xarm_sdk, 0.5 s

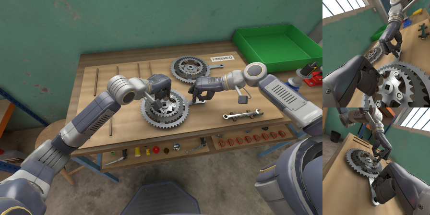R 459 -203 31, 5 35 -94, 37 86 34, 0, tips 21 44 81, 18 41 122, 6 44 74, -10 40 66, -23 39 60. L 486 -94 52, 14 -31 -94, -62 72 -33, 0, tips 21 -45 80, 17 -46 124, 6 -44 74, -10 -40 67, -22 -39 60. Base. Camera 102 -9 537, 55 -8 -83, -15 -99 0
right.set_servo_cartesian([458.6, -202.8, 31.2, 159.9, -5.0, 158.6])
right.set_gripper_position(0)
right.move_thumb(21.0, 43.7, 80.6)
right.move_index(18.4, 41.2, 121.8)
right.move_middle(6.2, 43.7, 74.3)
right.move_ring(-10.4, 40.2, 66.5)
right.move_little(-22.6, 39.0, 60.1)
left.set_servo_cartesian([486.4, -94.1, 51.5, -160.7, -5.4, -141.2])
left.set_gripper_position(0)
left.move_thumb(20.8, -44.6, 80.4)
left.move_index(17.4, -46.5, 124.1)
left.move_middle(5.7, -43.8, 74.2)
left.move_ring(-10.2, -39.8, 66.6)
left.move_little(-22.3, -39.0, 59.8)
base.move(0.0, 0.0, 0.0)

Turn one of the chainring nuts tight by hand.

right.set_servo_cartesian([457.2, -206.2, 20.0, 160.7, -5.1, 158.7])
right.move_thumb(21.0, 43.9, 80.7)
right.move_index(19.0, 36.9, 119.7)
right.move_middle(6.2, 43.7, 74.7)
right.move_ring(-10.4, 39.9, 66.5)
right.move_little(-22.3, 39.0, 60.4)
left.set_servo_cartesian([466.6, -108.9, 50.7, -160.7, -5.2, -141.1])
left.move_thumb(21.1, -44.5, 80.9)
left.move_index(17.4, -47.5, 124.1)
left.move_middle(5.7, -43.8, 74.1)
left.move_ring(-10.2, -39.8, 66.5)
left.move_little(-22.3, -38.4, 60.2)
base.move(0.2, -0.1, -0.1)
